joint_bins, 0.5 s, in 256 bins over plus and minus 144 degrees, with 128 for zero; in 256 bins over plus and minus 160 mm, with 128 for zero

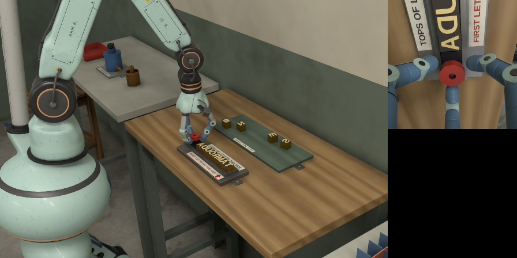R joints 19 14 129 5 30 -168, 327 -116 53, -1 0 -100, -82 58 1, 39, tips 0 -28 146, 24 14 146, -23 13 146. Torso joints 269. Base. Camera -289 -1203 756, 43 76 -48, 85 -53 -8

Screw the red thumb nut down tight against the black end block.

128 128 128 128 128 128 37 128 135 128 121 124 127 135 124 128 128 128 128 128
